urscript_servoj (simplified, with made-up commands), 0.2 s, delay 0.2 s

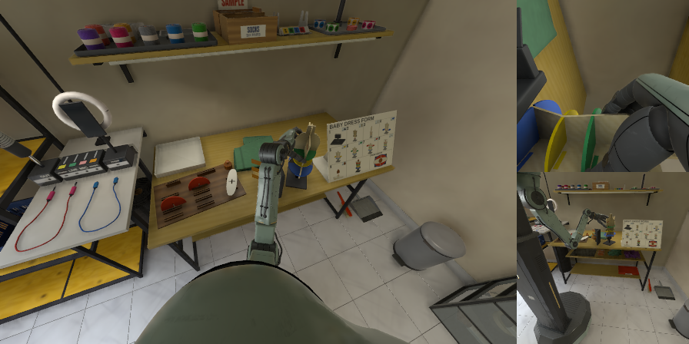R joints 18 25 115 -26 -76 -37, 658 -311 1031, 8 -78 -62, 98 -6 20, 74, tips 20 1 151, 27 96 151, 5 93 151, -16 130 143. Torso joints 564. Base. Head -11 48. Camera 107 -14 1543, 66 -13 -74, -19 -98 0
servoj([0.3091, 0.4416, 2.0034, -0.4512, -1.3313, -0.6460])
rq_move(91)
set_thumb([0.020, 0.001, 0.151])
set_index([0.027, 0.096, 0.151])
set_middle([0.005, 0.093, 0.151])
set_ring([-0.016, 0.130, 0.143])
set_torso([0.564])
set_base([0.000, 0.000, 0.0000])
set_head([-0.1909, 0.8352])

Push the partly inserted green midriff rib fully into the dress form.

servoj([0.3179, 0.4324, 2.0035, -0.4370, -1.3108, -0.6484])
rq_move(81)
set_thumb([0.019, -0.002, 0.150])
set_index([0.027, 0.099, 0.151])
set_middle([0.005, 0.096, 0.150])
set_ring([-0.016, 0.134, 0.139])
set_base([0.000, 0.000, 0.0001])
